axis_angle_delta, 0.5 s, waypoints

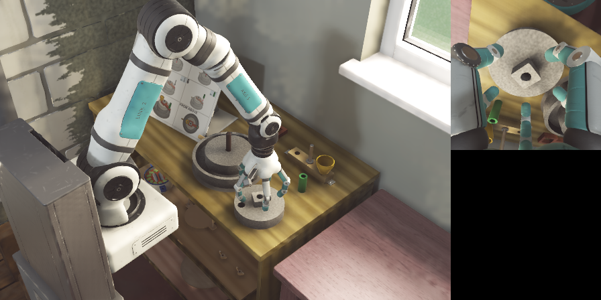R 461 -102 83, 0 0 -100, 55 83 0, 98, tips 0 -61 147, 53 -17 146, 33 45 147, -32 44 146, -52 -17 147. Base. Camera -381 -832 1199, 53 54 -66, 72 -70 0

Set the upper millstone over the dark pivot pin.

position: 0.0 0.1 -0.9; rotation: -0.08 0.11 0.99 0.5; gripper: 7.8; thumb: 0.0 1.0 0.0; index: -1.2 0.3 0.0; middle: -0.7 -1.0 0.0; ring: 0.7 -1.0 0.0; little: 1.2 0.4 0.0
